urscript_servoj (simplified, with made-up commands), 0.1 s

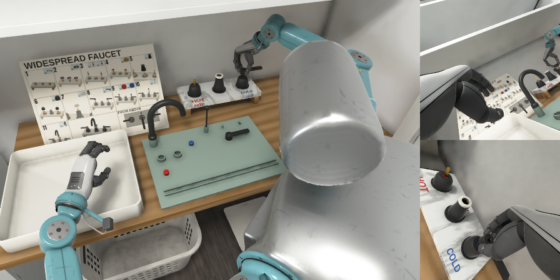R joints 93 80 -68 89 74 -70 20, 542 -537 134, -2 -4 -100, 98 -20 -2, 18, tips 16 29 124, 22 62 125, 4 62 125. L joints 48 42 -34 98 126 -29 -57, 588 109 148, 35 -78 -52, -37 39 -84, 40, tips 15 -19 124, 21 -75 125, 4 -74 125. Torso joints 231. Base. Camera 81 375 709, 40 -60 -69, -82 -57 2
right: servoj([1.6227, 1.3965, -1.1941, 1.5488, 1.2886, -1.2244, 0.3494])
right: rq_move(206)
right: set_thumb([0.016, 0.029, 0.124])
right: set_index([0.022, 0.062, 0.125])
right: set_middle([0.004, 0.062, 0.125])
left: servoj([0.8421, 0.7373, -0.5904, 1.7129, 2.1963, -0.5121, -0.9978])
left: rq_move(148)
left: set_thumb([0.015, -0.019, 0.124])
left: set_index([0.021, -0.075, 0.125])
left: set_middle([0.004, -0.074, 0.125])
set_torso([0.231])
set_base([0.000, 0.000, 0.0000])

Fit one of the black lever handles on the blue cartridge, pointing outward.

right: servoj([1.5909, 1.4054, -1.2055, 1.5586, 1.2834, -1.1825, 0.3612])
right: rq_move(246)
right: set_thumb([0.018, 0.047, 0.118])
right: set_index([0.021, 0.053, 0.122])
right: set_middle([0.004, 0.053, 0.122])
left: set_thumb([0.014, -0.019, 0.124])
left: set_middle([0.004, -0.075, 0.125])
set_base([0.000, 0.000, -0.0004])
